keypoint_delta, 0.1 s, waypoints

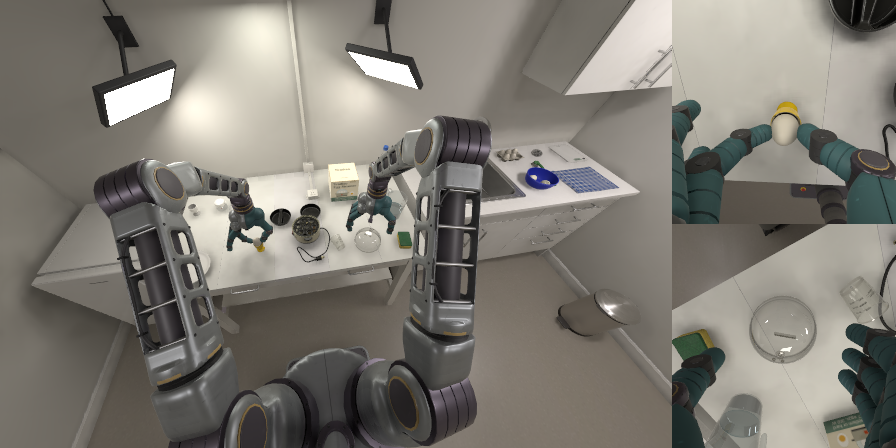R 175 903 705, 0 100 0, -97 0 26, 169, tips 0 -100 232, 37 96 235, 0 97 235, -37 96 235. L -409 945 653, -6 100 -1, 98 6 17, 32, tips 0 33 232, 37 -125 232, 0 -28 234, -37 -125 232. Camera 1042, 0 78 62, 100 0 0

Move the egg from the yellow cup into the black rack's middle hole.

R500500500505501499496501501t500499500i500500500m500500500r500500500 L500461501487499497514501502t500490497i500500500m500514496r500500500
